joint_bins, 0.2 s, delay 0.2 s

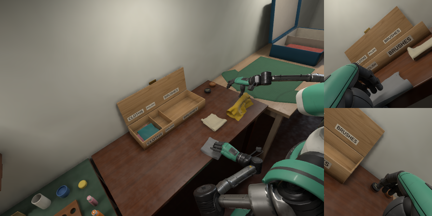R joints 79 79 -74 118 44 -50 54, 566 -303 985, 32 1 -95, 95 1 32, 79, tips 15 0 125, 21 94 125, 3 94 125, -13 94 121, -28 96 107. L joints 60 32 -108 121 -33 -100 105, 421 33 814, 64 3 -77, -77 -5 -64, 31, tips 15 -23 125, 21 -69 126, 4 -71 125, -12 -69 122, -28 -91 109. Torso joints 237. Base. Camera 106 564 1692, 65 -40 -65, -63 -76 -15

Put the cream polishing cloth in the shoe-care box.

128 128 128 128 128 128 128 211 128 128 128 128 128 128 128 128 128 128 128 128 128 128 128 127 128 128 129 127 126 127 43 128 126 128 128 131 128 128 130 128 128 130 128 128 128 128 128 128 128 128
